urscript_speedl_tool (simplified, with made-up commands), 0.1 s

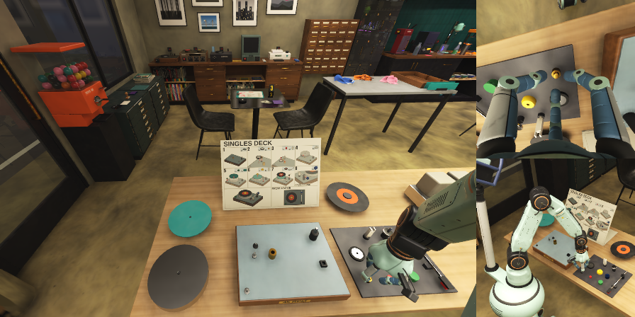R 410 628 240, 0 100 0, -76 0 65, 32, tips 0 -24 146, 21 12 147, -21 12 146. Base. Camera 681, 0 61 79, 100 0 0

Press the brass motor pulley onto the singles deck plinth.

speedl(in_tool([0.000, 0.005, 0.074, 0.03, 0.03, -0.04]), a=5)
rq_move(197)
set_thumb([0.000, 0.000, 0.000])
set_index([0.000, 0.000, 0.000])
set_middle([0.000, 0.000, 0.000])
set_base([0.000, 0.000, 0.00])
